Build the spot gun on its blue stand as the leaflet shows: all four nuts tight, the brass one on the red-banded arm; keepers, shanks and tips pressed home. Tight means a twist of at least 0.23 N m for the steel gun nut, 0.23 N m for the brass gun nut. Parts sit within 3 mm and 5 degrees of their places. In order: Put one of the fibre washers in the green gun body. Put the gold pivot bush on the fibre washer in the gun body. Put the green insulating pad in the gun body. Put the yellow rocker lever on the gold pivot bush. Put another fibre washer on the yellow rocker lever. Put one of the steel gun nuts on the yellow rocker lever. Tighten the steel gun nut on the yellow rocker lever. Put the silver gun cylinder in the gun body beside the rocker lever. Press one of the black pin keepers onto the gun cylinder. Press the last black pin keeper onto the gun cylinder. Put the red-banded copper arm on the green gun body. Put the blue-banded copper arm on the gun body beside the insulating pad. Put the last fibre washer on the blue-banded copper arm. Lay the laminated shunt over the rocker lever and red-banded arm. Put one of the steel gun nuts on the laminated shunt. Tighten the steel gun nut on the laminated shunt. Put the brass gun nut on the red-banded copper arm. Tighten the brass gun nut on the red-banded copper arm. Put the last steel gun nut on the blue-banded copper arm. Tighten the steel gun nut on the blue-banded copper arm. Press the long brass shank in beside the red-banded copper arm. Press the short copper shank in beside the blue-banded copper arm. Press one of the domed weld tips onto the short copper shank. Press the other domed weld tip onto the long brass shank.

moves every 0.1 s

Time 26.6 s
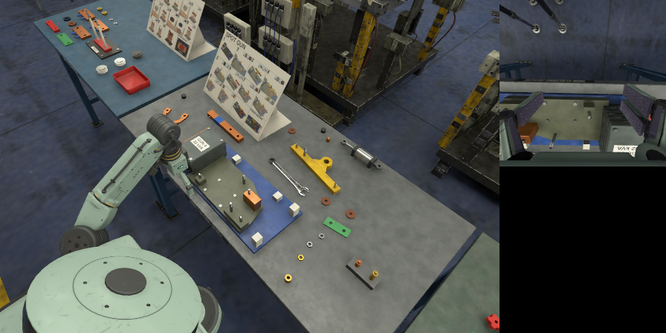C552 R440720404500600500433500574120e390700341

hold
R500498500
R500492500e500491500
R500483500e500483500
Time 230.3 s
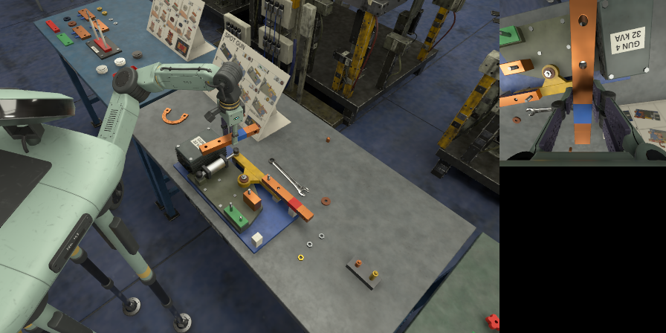C552 R483706440500600501455500589030e400672468

R512504444500530500500e532504493
R513505442500531501500e535503490
R513504443499530501500e537504488
R512503444499530500500e538504485
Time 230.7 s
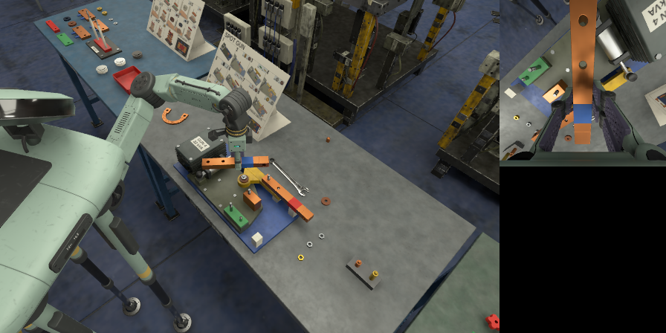C552 R489710416500600500501500600030e415674465

R512504443500531500500e539504482
R512504444500530500500e540504479
R512504443500530500500e541504475
R512505444500530500500e539505473
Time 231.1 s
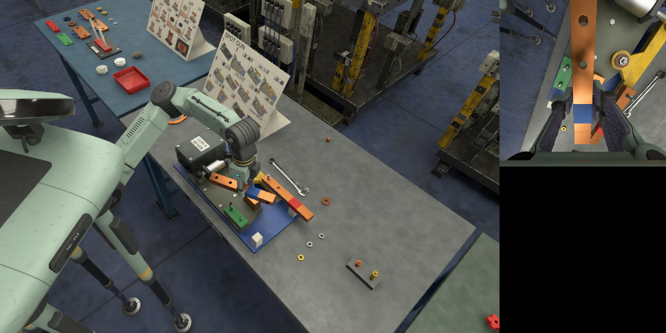C552 R494714391500600501546499589030e432676456

R511505449500528500500e536505472
R510506455500525500500e531505473
R508507464500519500500e523505478
R505508475500512500500e516505484
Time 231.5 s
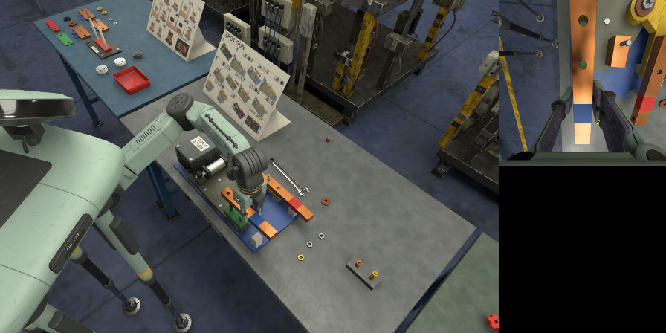C552 R498718374500600501572500570030e446679445

R503505486500506500500e509503491
R501500495e503501497
Re500499500
hold
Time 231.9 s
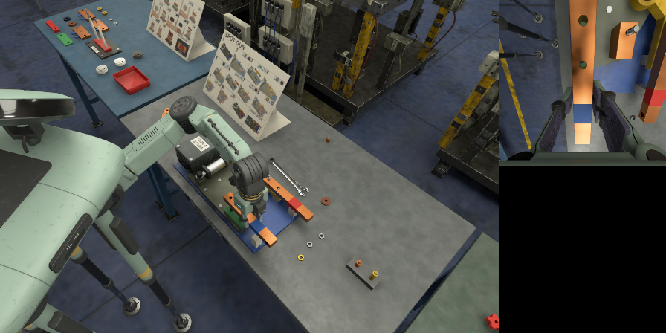C552 R499720371500600500575500566030e449681443

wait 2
R500496500
R499498499501500501500
R499500499502500501500
R499501499
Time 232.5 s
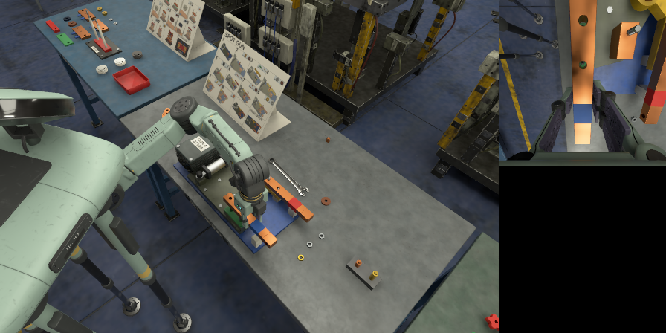C552 R499721371499600501575500566030e449681442

R500499500501500501500
R500498500
R500498500
R499499499
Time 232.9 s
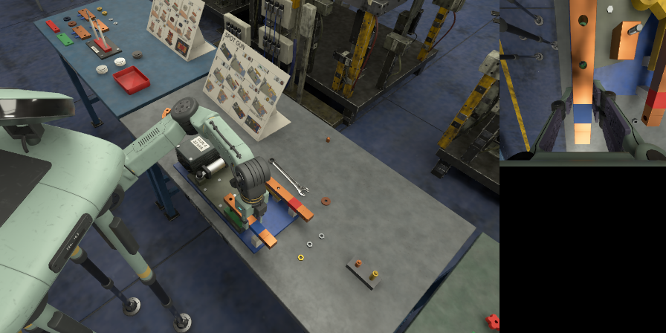C552 R499722371499600502575500566030e450681442

R499500500
R499501500
R500495500500500500500
hold
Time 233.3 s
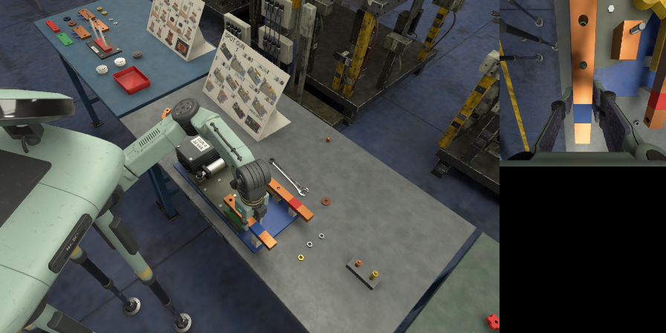C552 R499724370498600503575500566030e450682441

hold
R499496500
hold
hold
R499495499499500499500
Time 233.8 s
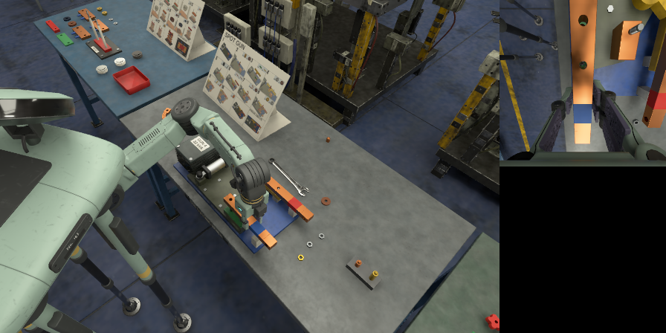C552 R499723371498600502575500566030e450682442

R500496498
R500497499499499499500
hold
R499496501500500500500
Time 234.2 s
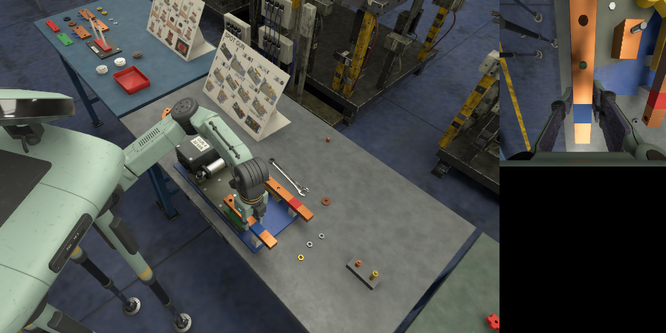C552 R499723370500600500575500566030e449682443

R498496502
R498496502
R499496502
R500496501
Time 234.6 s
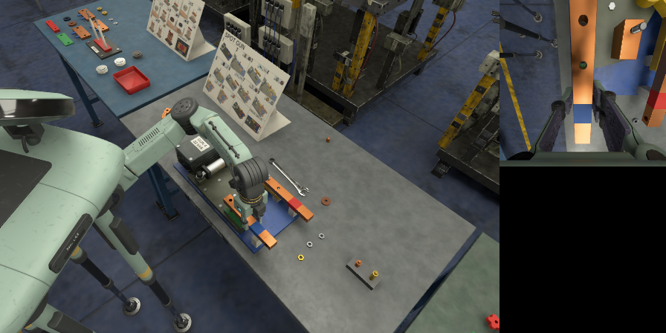C552 R499723370500600500575500566030e449682443

R501496499
R500496498
R499496498
R498495500
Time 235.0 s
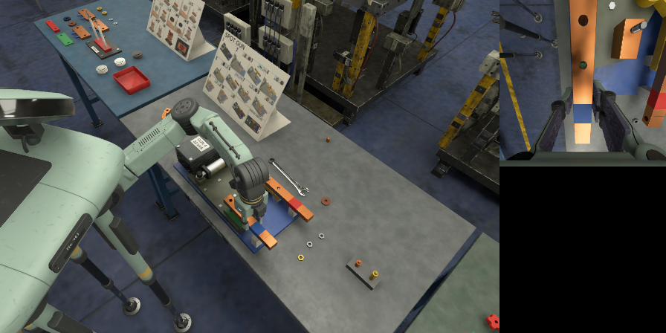C552 R499724370500600501575500566030e449682443

R497495501
hold
R499496501
hold
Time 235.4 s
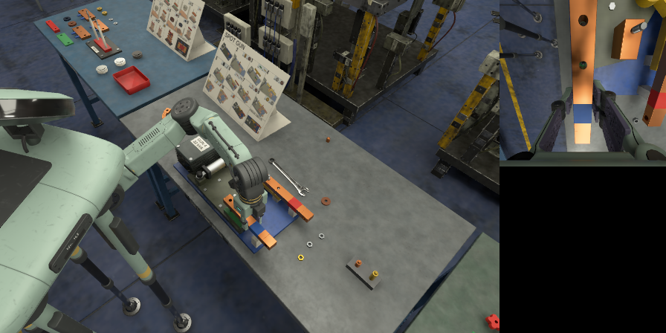C552 R499723370500600500575500566030e449683443

R500496500
hold
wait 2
R500497500
R500499500
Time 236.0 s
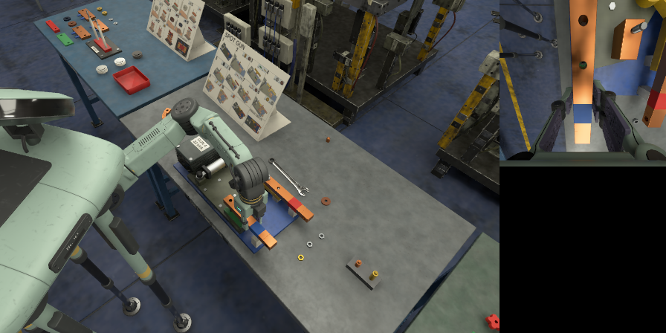C552 R499724370500600500575500566030e449683443

R499501500
R499501500
R499501500
R500500500
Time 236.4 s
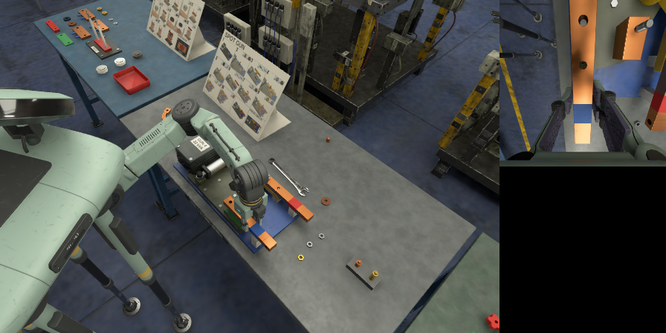C552 R499726370500600500575500566030e449684443

R500499500
hold
R499497500
R499498500
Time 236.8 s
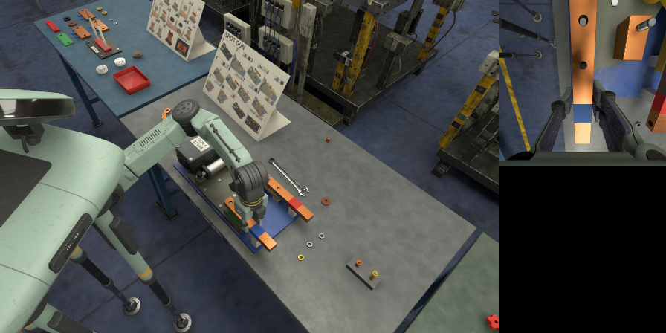C552 R499727370500600501575500566030e449685444

R499501500
R499503500
R500494500
hold
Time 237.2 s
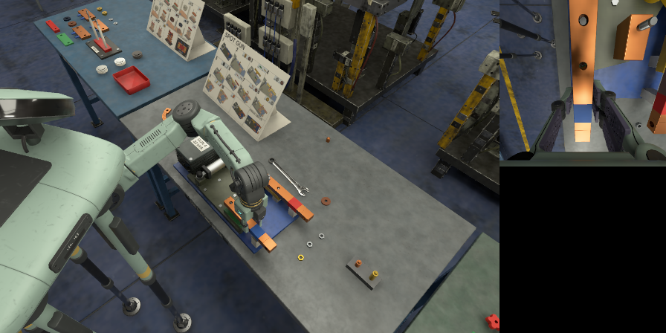C552 R499727370500600500575500566030e450685443

hold
R499496500
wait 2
R500496500499501499500
R500497500498501498500
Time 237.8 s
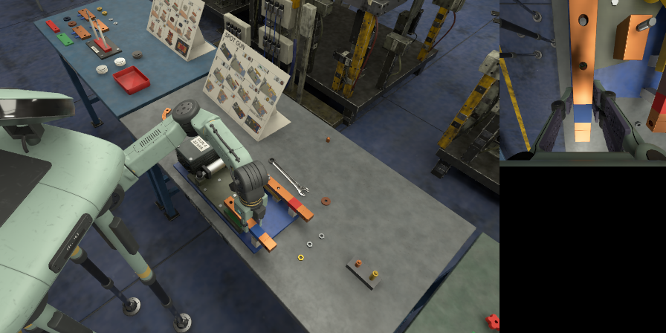C552 R499727370501600500575500566030e449685444

R500497500
R500497500
R499498500
R498497502
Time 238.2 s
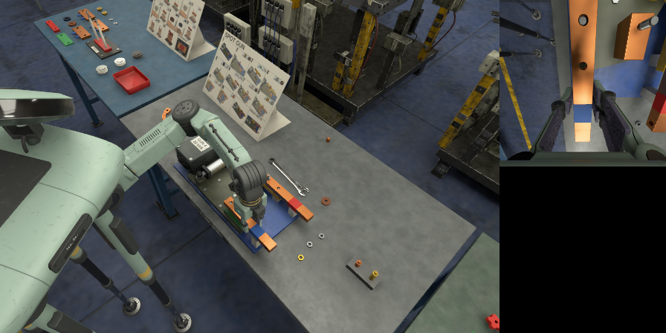C552 R499728370501600499575500566030e449686445

hold
R499497503
R500497502
R501497500
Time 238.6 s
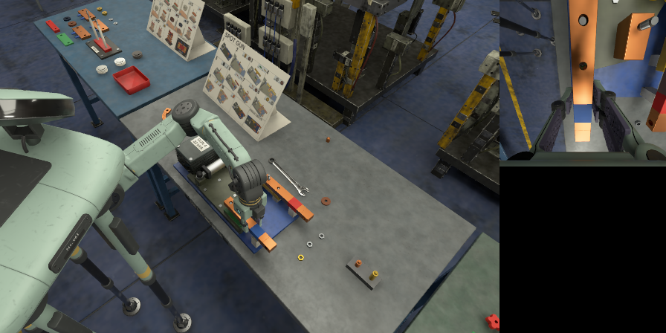C552 R499727371501600499575500566030e449686445

R500497499
R499497499
R498497500
R497497501
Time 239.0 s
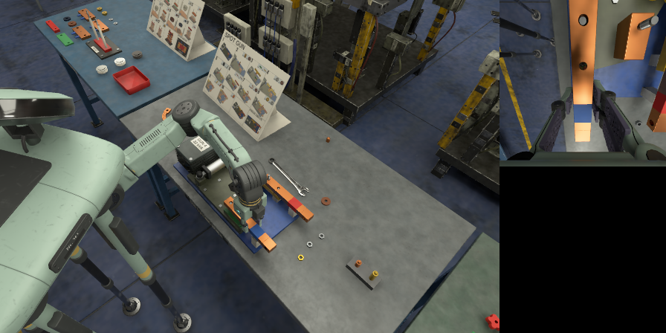C552 R499728370501600499576500565030e449686445

R498497502
hold
R499497502
R500497501
hold
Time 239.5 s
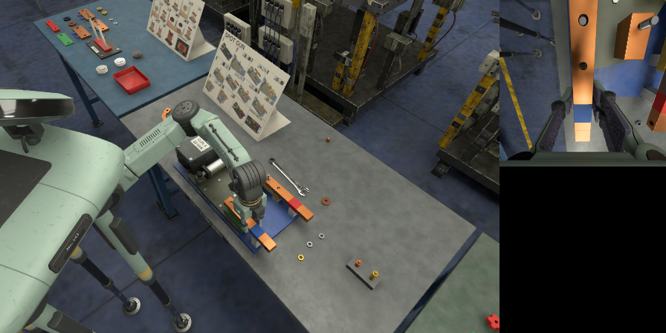C552 R499728370502600499576500565030e449686445

hold
hold
R499497501
R499500501
R499502501
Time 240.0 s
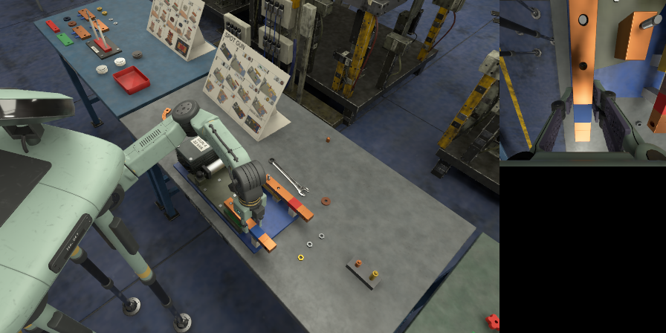C552 R499729370502600498575500566030e449687445

R499502501
R499501500500500500500
R499502500
R499502501500500500500
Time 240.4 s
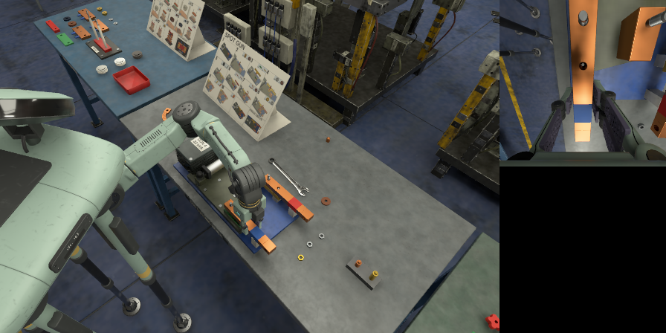C552 R499732370502600498576500566030e449688446

R499501501
R499501500
R499501500
R499500500
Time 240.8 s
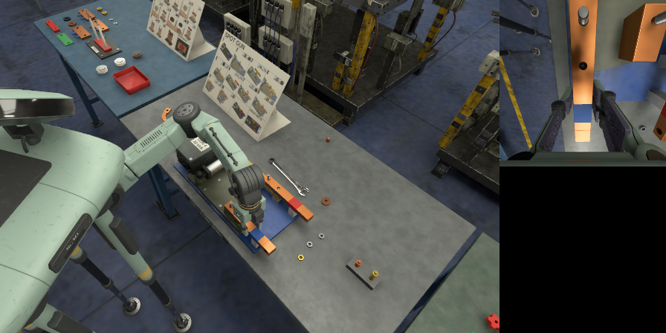C552 R499733370503600497575500566030e449690446

hold
R500496500500500500500
hold
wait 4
R500496500501500501518
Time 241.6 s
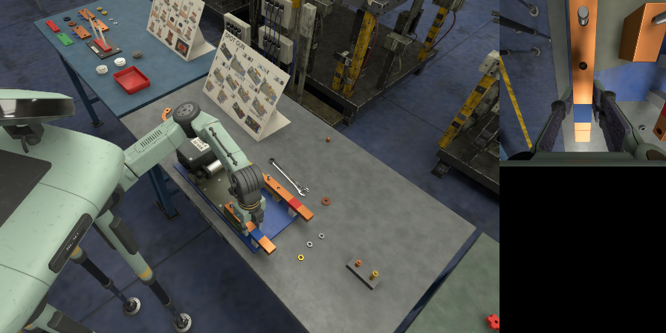C552 R499733370503600497575500566030e449690447

R500500500
R499500500500500500500
hold
hold
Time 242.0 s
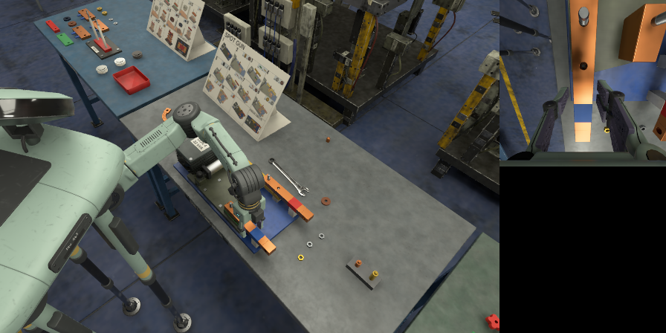C552 R499733370503600498575500566048e449690446

hold
hold
R501493501
R501481501500501500500
R508471505500502500500
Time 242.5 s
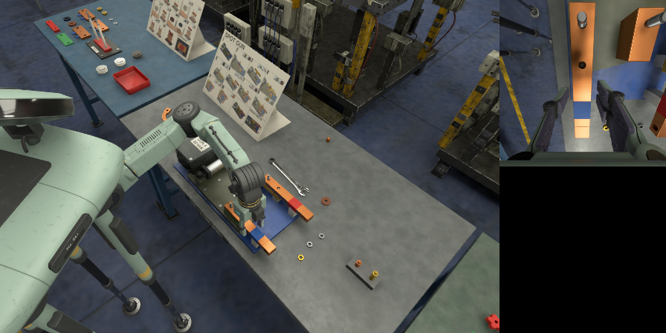C552 R499729371503600498576500565048e449688446

R518467511501503501500
R530472519501503501500e504488490
R540482525501503501500e505491489
R545493529501504501500e508497488
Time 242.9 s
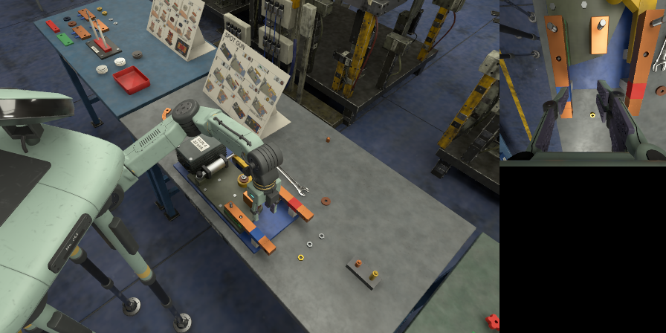C552 R511718378501600498579500562048e450684442

R546500530501504500500e511501486
R547504531502503500500e512503484
R546506530502503500500e514503480
R541506526501503499500e514502480
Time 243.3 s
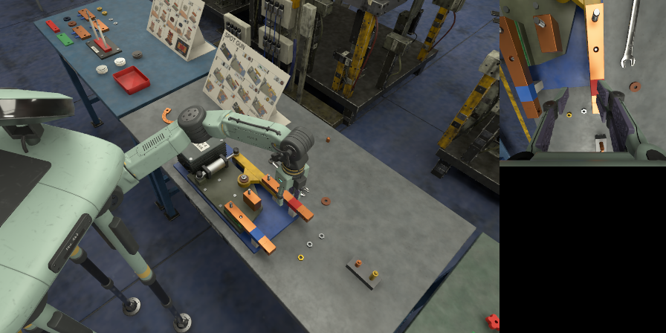C552 R531719391499600499582501557048e456684434

R533505521501502499500e512503481
R522504514e508501486
R510502506501501499500
hold
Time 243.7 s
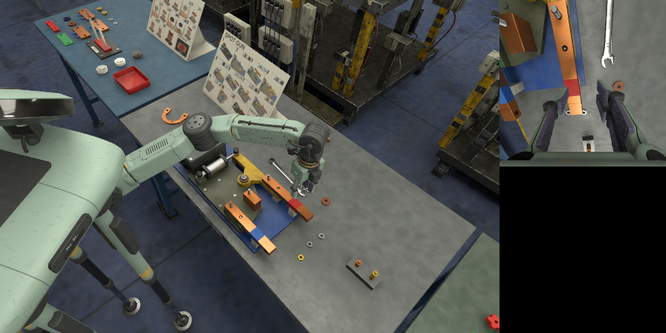C552 R540720398499600500583501556048e460685428

hold
hold
B502497500
B507490500
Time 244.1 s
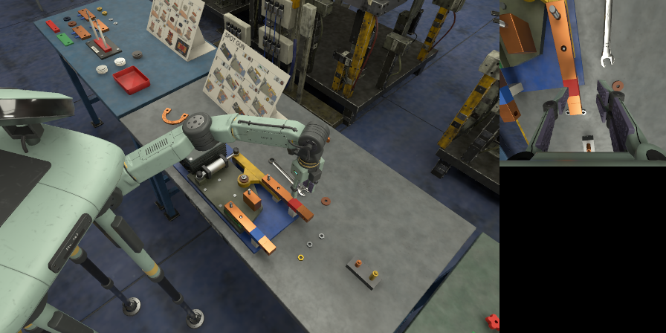C552 R541720398499600500583500555048e460685428

B513480500
B519472500
B523467500
B524466500
